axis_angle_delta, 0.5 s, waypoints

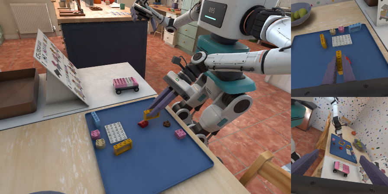R 427 -212 1033, 2 95 -32, 91 11 40, 128. L 500 329 826, 71 16 -69, 21 -98 0, 14. Camera 642 804 1233, -19 -80 -57, -98 20 5

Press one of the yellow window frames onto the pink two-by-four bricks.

right position: 0.0 0.0 0.0; rotation: 0.90 0.14 0.41 0.1
left position: 6.3 -18.5 1.1; rotation: -0.01 -0.08 -1.00 3.2; gripper: 0.0
